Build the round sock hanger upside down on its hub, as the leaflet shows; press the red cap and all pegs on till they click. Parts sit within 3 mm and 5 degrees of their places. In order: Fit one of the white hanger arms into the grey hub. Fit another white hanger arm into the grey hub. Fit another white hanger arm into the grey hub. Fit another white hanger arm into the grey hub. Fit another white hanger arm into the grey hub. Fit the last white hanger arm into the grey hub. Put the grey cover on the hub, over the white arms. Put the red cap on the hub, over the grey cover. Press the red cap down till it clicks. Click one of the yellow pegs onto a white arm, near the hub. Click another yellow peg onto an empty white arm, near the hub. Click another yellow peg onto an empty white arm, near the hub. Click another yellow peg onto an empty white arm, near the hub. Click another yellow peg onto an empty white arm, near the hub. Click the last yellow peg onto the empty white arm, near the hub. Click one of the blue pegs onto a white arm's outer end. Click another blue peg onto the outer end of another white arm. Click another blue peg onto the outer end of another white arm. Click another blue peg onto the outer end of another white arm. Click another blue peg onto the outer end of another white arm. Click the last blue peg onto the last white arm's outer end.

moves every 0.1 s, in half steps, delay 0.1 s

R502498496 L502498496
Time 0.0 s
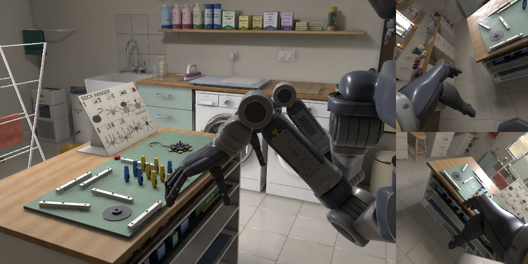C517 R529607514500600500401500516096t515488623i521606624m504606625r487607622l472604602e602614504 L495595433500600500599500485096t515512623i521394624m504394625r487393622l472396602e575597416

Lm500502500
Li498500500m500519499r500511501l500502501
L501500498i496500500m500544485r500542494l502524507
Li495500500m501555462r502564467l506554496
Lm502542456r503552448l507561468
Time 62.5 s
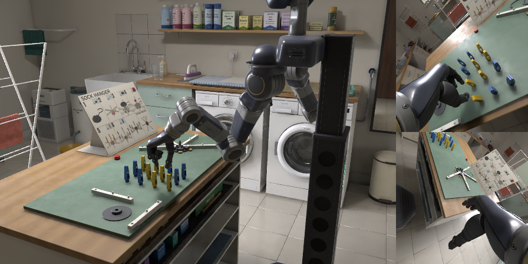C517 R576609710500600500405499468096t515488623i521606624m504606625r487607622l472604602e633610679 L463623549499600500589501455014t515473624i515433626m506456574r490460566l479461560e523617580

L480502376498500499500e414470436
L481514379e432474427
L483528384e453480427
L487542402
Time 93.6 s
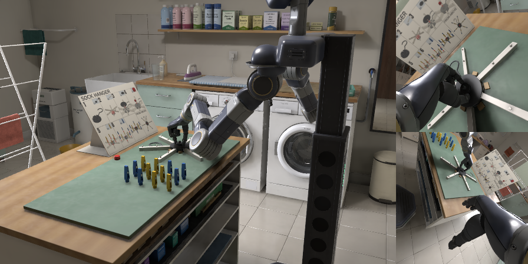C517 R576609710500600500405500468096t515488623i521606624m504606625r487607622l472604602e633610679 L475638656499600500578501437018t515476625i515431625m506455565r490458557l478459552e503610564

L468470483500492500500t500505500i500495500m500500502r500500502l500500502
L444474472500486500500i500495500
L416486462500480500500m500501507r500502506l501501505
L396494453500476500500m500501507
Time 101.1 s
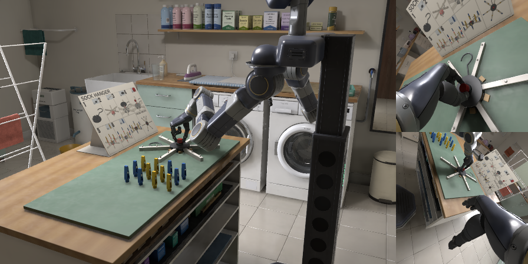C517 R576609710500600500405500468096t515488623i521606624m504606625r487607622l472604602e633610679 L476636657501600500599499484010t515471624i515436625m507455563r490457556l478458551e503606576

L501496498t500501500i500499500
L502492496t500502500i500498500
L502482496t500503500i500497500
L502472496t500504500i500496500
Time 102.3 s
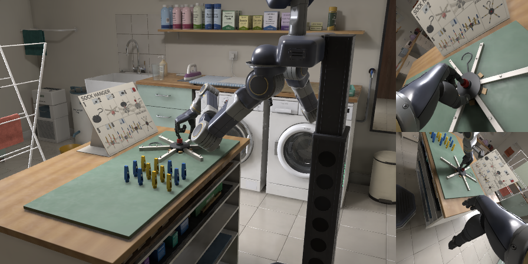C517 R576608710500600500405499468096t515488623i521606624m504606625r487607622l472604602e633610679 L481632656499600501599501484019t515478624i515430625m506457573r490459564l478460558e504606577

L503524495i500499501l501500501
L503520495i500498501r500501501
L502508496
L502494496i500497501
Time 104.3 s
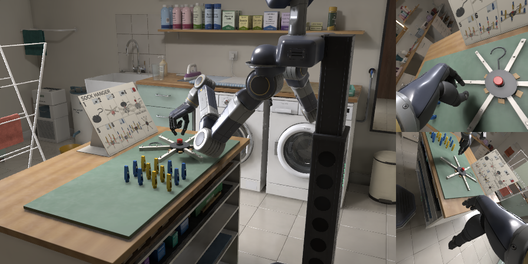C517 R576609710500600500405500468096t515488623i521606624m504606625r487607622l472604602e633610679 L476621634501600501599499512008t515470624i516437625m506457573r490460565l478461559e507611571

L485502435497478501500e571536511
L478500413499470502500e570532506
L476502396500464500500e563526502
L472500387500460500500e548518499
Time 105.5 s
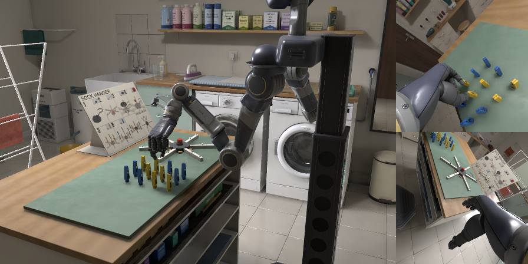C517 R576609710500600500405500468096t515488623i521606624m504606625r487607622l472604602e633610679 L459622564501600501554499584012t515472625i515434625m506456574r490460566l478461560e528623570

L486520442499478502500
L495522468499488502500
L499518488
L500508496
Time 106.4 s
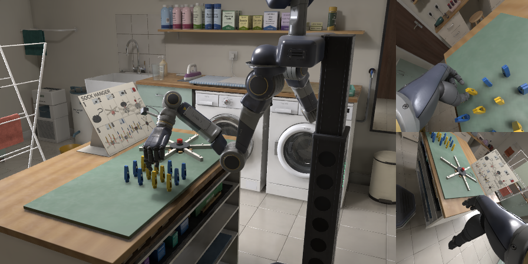C517 R576609710500600500405500468096t515488623i521606624m504606625r487607622l472604602e633610679 L457626556500600500545500590012t515472625i515434625m506456574r490460566l478461560e529623568

L501528498
L501536498t500493499i500504500
L501532498i500505500
L501520498t500493500i500505500
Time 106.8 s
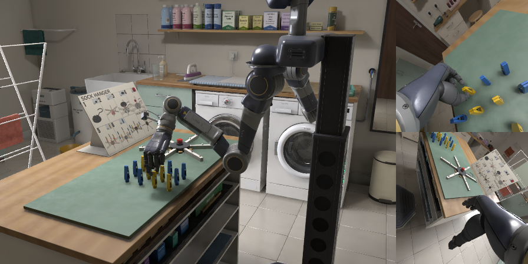C517 R576609710500600500405500468096t515488623i521606624m504606625r487607622l472604602e633610679 L457633556500600500545500589009t515469625i515436625m506456574r490460566l478461560e533625565

L501510498t500496500i501505500
Lt500497500i501505500
Lt500499499i500502499
Lt501494498i501505498m500500499r500499499l501500499
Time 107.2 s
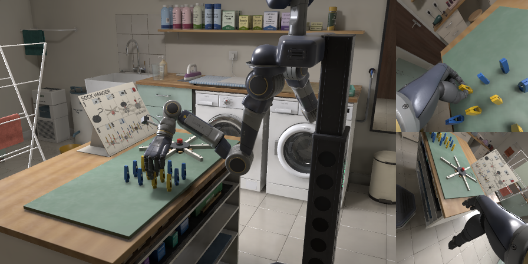C517 R576609710500600500405500468096t515488623i521606624m504606625r487607622l472604602e633610679 L457635556500600500545500590003t515465625i516440626m506456574r490460566l478461560e533625565

Lt501490497i501508497m500500497r500500497l501500497
Lt501489496i501509497
L501498498t501491497m500500497r500500497
L503486499t501492498i501507498m500500497r500500497l500500498
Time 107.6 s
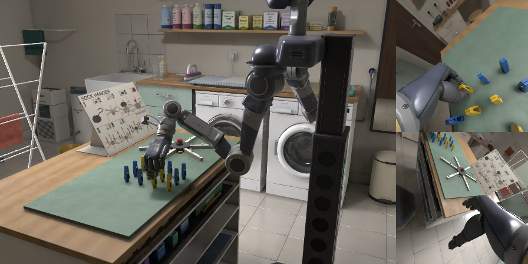C517 R576609710500600500405500468096t515488623i521606624m504606625r487607622l472604602e633610679 L457635556500600500545500589000t515463624i516442625m506456572r490460564l479460558e533625565

L501472503500502500500t501494498m500500497r500500497l501500498
L499448518500506500500i501506498m500500497r500500497l501500498
L497428539500512500500t501495498m500500497r500500497l500499498
L495424568500520500500i501505498m500500497l500500498e463472553
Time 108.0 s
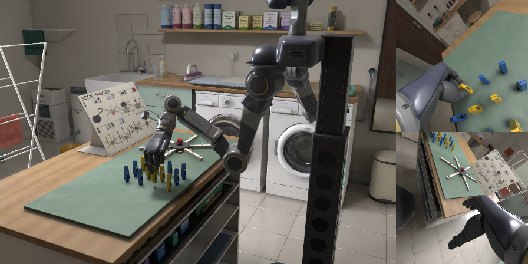C517 R576608710500600500405500468096t515488623i521606624m504606625r487607622l472604602e633610679 L457629558500600500546500589000t515463624i516442625m507456569r490460561l479460555e530624567

L494432592500526500500m500500497r500499498l500500498e477466576
L493454607500530500500m500500497l500499498e501466587
L493476614500534500500e522466587
L493490614500534500500m500499499r499499499e534468580
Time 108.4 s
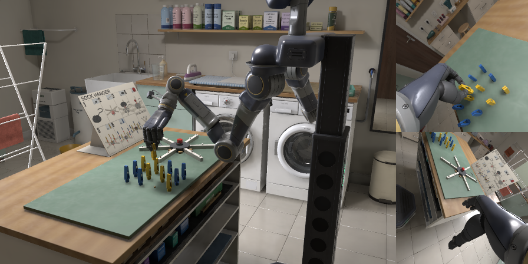C517 R576609710500600500405500468096t515488623i521606624m504606625r487607622l472604602e633610679 L455615577500600500562500578001t516464624i516441625m507456565r491460558l479460553e526617582

L494498613500534500500r499499499e528472558
L493500614500534500500t501494498i501507498r499498499e514478537
L491500613502534501500e505478530
L491500613502534501500
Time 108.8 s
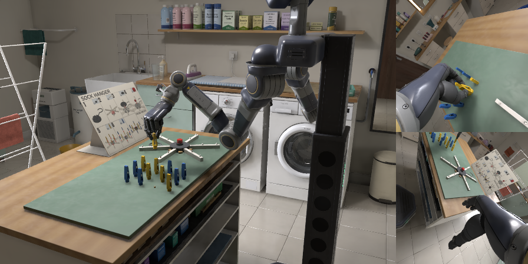C517 R576609710500600500405500468096t515488623i521606624m504606625r487607622l472604602e633610679 L453613607500600499582500557002t516464624i516440625m507455564r490458557l478459552e531610597

L493498614502534501500
L491500613502532501500
L492506612502532501500
L493520607502532501500
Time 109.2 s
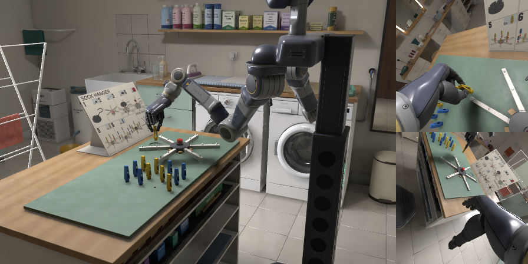C517 R576609710500600500405500468096t515488623i521606624m504606625r487607622l472604602e633610679 L451614633500600499594500534002t516465624i516440625m507455564r490458557l478459552e530603603

L495534599502530501500
L495546577502524501500
L496550550502516501500
L497540523
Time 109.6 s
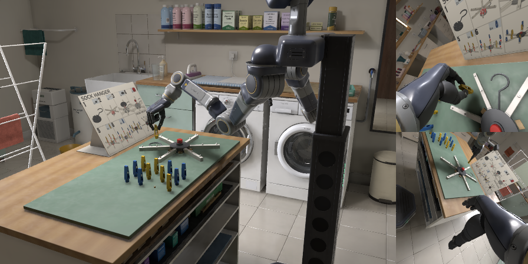C517 R576609710500600500405500468096t515488623i521606624m504606625r487607622l472604602e633610679 L450622653500600499599500514002t516465624i516440625m507455564r490458557l478459552e529600606

L498524504502502501500
L499510497
hold
L502500496502500501500
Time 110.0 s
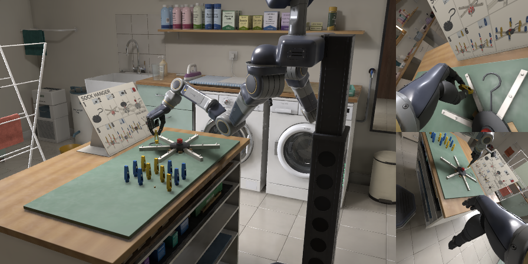C517 R576609710500600500405500468096t515488623i521606624m504606625r487607622l472604602e633610679 L449627655500600499599500512002t516465624i516440625m507455564r490458557l478459552e529601605

hold
hold
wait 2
L502500496501502503500
L505500498502504505500
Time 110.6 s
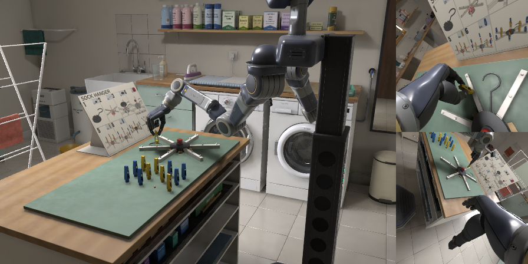C517 R576609710500600500405500468096t515488623i521606624m504606625r487607622l472604602e633610679 L449627655499600500599501512002t516465624i516440625m507455564r490458557l478459552e529601605

L505502498502502505500
L502504496
L498506495
L498506495
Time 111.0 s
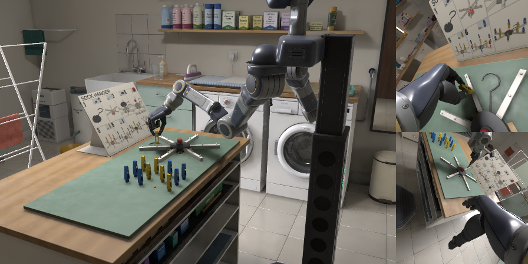C517 R576609710500600500405500468096t515488623i521606624m504606625r487607622l472604602e633610679 L450628655496600500599504511002t516465624i516440625m507455564r490458557l478459552e530603603

L500504496
L502504496
hold
hold
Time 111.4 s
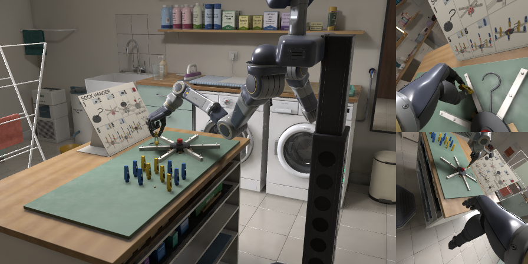C517 R576609710500600500405500468096t515488623i521606624m504606625r487607622l472604602e633610679 L450629655496600501599504511002t516464624i516440625m507455564r490458557l478459552e530604603

L501510498t501492498i501508497
L501518498t501489497i502512496
L502522496t501488497
L501526494m500500499r500499499l500500499
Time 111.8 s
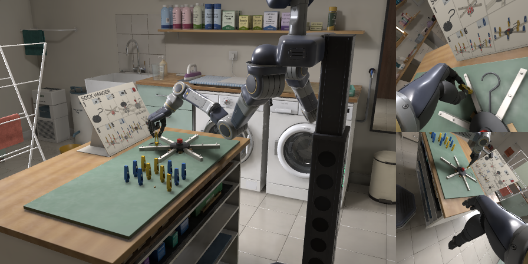C517 R576608710500600500405499468096t515488623i521606624m504606625r487607622l472604602e633610679 L450630655495600501599505511002t516464624i516441625m507455564r490458557l478459552e530604603

L501524494
hold
L502508496
L502502496
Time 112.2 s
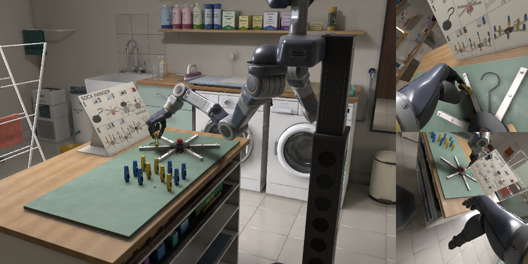C517 R576609710499600500405499468096t515488623i521606624m504606625r487607622l472604602e633610679 L450631655495600501599505511001t515464624i516440625m507455563r490457556l478459551e530605602

L500502496
hold
hold
L502500496500502500500
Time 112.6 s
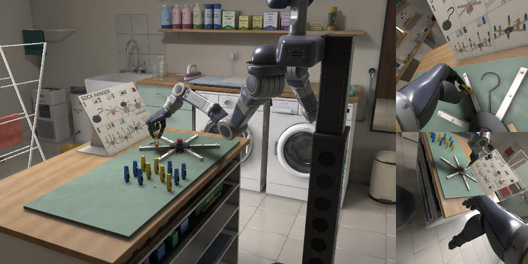C517 R576609710500600500405500468096t515488623i521606624m504606625r487607622l472604602e633610679 L450631655496600501599504511001t515464624i516440625m507455563r490457556l478459551e530604603

L501496498500504500500
L500496500500504500500
L500496500500504500500
hold
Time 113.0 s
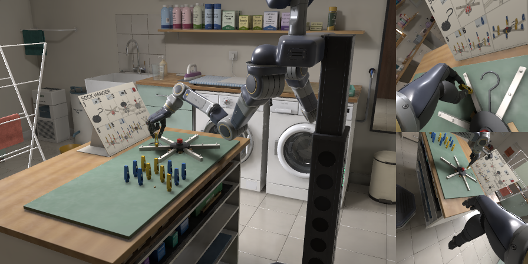C517 R576609710500600500405500468096t515488623i521606624m504606625r487607622l472604602e633610679 L450630655496600500600504509001t516464624i516440625m507455563r490457556l478459551e530605602

L501498498
L501502498
L501504498t502490497i501511497l500499500
hold
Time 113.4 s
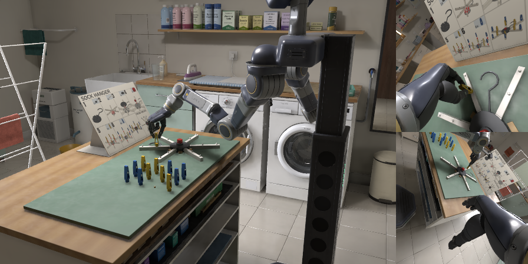C517 R576608710500600500405500468096t515488623i521606624m504606625r487607622l472604602e633610679 L450631655496600501600504508002t515464624i516440625m507455563r490457556l478459551e530605602

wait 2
L502504496t501492497i501508497
Lt500497499i500503499
Lt500501500i500499500
L502500496t500501500i500499500
L501488494t501502500i500498500
L501472485500496500500t500504500i499497500
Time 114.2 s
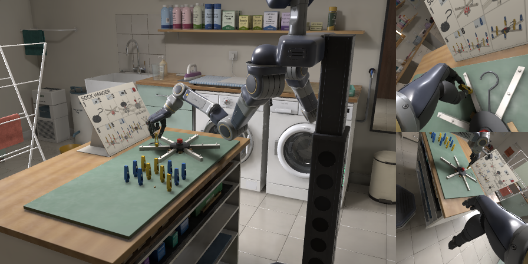C517 R576609710500600500405500468096t515488623i521606624m504606625r487607622l472604602e633610679 L450630655496600500600504507004t515466624i516438625m507455563r490457556l478458551e530605602

L505456462500488500500t500507500i499495500m500500502r500501502l500501501
L513452434500478500500m500500504r500502506l501502504e512504499
L517470405501468498500i500498500m500501504r500501504l500501503e517518489
L518488385499460497500m500501507r500503504l501502505e517528477
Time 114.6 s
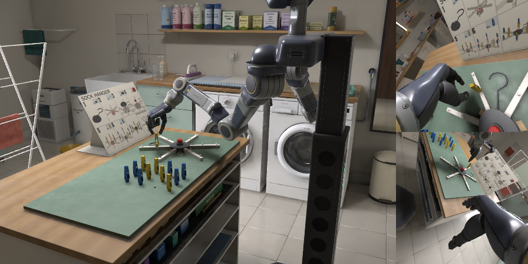C517 R576609710500600500405500468096t515488623i521606624m504606625r487607622l472604602e633610679 L451623648496600500599504517012t515471624i515434625m507455565r490458558l478459552e532605602

L518498373499458497500m499500504r500502504l500500503
L517500371499456497500m499499504r500501505l500500503
L518500369499456497500m500500502l500500502
L520500370499456497500m500500502
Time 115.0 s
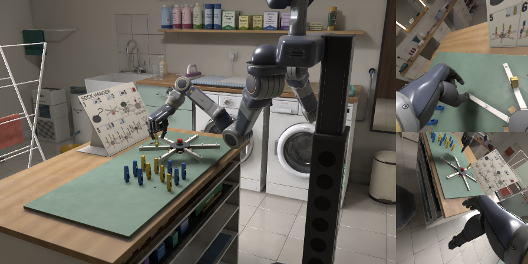C517 R576609710500600500405500468096t515488623i521606624m504606625r487607622l472604602e633610679 L455621621497600500589502546013t515473624i515433626m506456570r490460564l478460557e535612596

L522500371499456497500m500500502
L519500372499456497500m500500502l501500501
L518500373501456498500e507508490
L517500375501458498500e518496512
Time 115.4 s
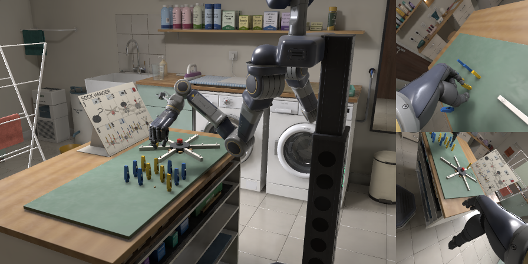C517 R576609710500600500405500468096t515488623i521606624m504606625r487607622l472604602e633610679 L459621594499600500569501572013t515473624i515433626m506456573r490460566l478460559e536617589

L517510396499464497500m500500501l500501501e519492519
L514518419498472499500e512498507
L509522450498484499500e508506493
L503522477498494499500
